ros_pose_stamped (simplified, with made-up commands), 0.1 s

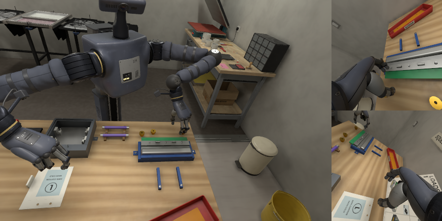R 326 -463 200, 0 0 -100, 80 60 0, 62, tips 15 8 125, 24 86 125, 6 86 125, -10 40 66, -22 39 60. L 431 44 100, 1 -1 -100, -97 22 -1, 57, tips 15 -11 124, 24 -83 126, 6 -81 125, -10 -40 66, -22 -39 60. Base. Camera 733 -495 670, -46 64 -61, 74 66 13
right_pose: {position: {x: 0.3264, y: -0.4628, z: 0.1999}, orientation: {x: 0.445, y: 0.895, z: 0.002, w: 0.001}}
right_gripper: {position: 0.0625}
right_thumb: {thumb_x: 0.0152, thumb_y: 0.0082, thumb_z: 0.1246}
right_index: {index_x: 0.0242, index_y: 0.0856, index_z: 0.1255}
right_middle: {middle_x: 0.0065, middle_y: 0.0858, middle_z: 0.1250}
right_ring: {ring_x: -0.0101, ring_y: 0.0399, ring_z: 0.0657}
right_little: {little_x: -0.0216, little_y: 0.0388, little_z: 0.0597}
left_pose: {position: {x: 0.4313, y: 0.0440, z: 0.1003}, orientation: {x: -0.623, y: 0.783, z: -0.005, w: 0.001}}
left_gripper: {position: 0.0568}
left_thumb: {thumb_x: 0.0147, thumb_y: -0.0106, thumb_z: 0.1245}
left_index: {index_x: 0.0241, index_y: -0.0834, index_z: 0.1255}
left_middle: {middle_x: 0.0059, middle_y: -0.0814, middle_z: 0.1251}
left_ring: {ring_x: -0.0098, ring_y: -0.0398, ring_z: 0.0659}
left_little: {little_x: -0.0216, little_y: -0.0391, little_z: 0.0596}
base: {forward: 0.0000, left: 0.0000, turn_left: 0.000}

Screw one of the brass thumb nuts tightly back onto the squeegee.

right_pose: {position: {x: 0.3264, y: -0.4629, z: 0.1999}, orientation: {x: 0.445, y: 0.895, z: 0.002, w: 0.001}}
right_gripper: {position: 0.0628}
right_thumb: {thumb_x: 0.0152, thumb_y: 0.0085, thumb_z: 0.1246}
right_index: {index_x: 0.0241, index_y: 0.0857, index_z: 0.1255}
right_middle: {middle_x: 0.0065, middle_y: 0.0860, middle_z: 0.1250}
right_ring: {ring_x: -0.0104, ring_y: 0.0400, ring_z: 0.0654}
right_little: {little_x: -0.0213, little_y: 0.0388, little_z: 0.0598}
left_pose: {position: {x: 0.4313, y: 0.0601, z: 0.1000}, orientation: {x: -0.683, y: 0.730, z: 0.001, w: 0.000}}
left_gripper: {position: 0.0388}
left_thumb: {thumb_x: 0.0147, thumb_y: -0.0206, thumb_z: 0.1245}
left_index: {index_x: 0.0240, index_y: -0.0746, index_z: 0.1255}
left_middle: {middle_x: 0.0059, middle_y: -0.0737, middle_z: 0.1251}
left_ring: {ring_x: -0.0099, ring_y: -0.0402, ring_z: 0.0653}
left_little: {little_x: -0.0211, little_y: -0.0391, little_z: 0.0590}
